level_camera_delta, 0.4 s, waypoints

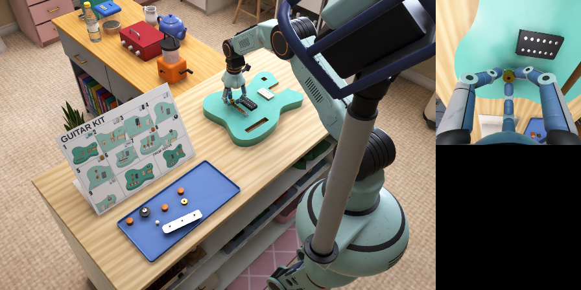R 71 1030 1200, -1 100 0, 32 1 -95, 26, tips 0 -21 147, 18 11 146, -18 11 146. Base. Camera 1105, 1 74 68, 100 -1 0

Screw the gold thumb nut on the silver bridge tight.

R500500500500500500478t500509498i492495498m508494498 B500500500
